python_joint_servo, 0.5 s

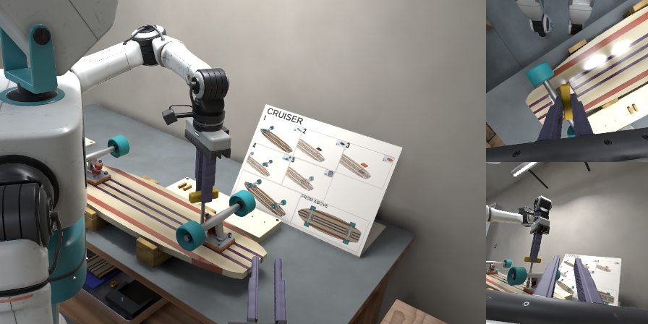R joints 1 28 2 89 -39 75 -94, 449 -179 190, 28 88 37, 95 -30 0, 30. L joints 107 30 -96 110 -75 88 -89, 395 90 189, 0 0 -100, -22 97 0, 17. Torso joints 392. Base. Camera 151 -827 748, 30 84 -44, 95 -30 8
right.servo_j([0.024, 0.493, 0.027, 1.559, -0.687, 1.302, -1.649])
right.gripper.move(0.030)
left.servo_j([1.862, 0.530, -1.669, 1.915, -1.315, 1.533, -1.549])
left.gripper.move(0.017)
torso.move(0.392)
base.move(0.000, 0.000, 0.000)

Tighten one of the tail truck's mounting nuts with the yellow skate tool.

left.servo_j([1.849, 0.529, -1.653, 1.919, -1.326, 1.545, -1.710])
left.gripper.move(0.000)
